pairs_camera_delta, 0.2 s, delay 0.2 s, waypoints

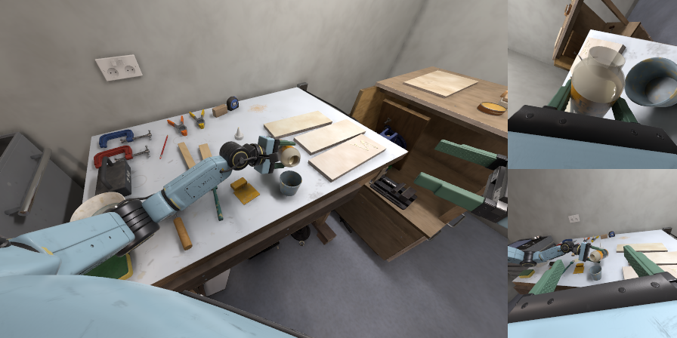R 322 -11 319, -67 -48 56, 74 -51 44, 110. L 120 -51 624, 84 -6 54, -15 93 34, 64. Camera 527, 0 -69 -72

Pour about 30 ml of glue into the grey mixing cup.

R: position x=+0 y=+0 z=+0 | L: position x=+4 y=+1 z=+1 rotation rx=+12.8 ry=-0.8 rz=+8.3 grip=-10
